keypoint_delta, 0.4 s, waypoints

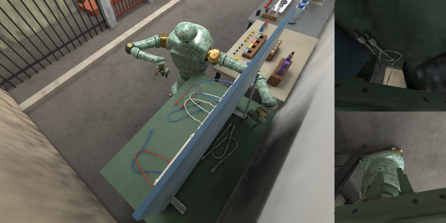R -89 1125 1068, 9 98 15, -85 0 53, 30. L 471 996 448, -63 61 -48, 61 0 -79, 57. Base. Camera 1859, -5 86 51, 100 6 0

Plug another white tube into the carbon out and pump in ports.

R500500500 L479522482524489454461490538 B500500500
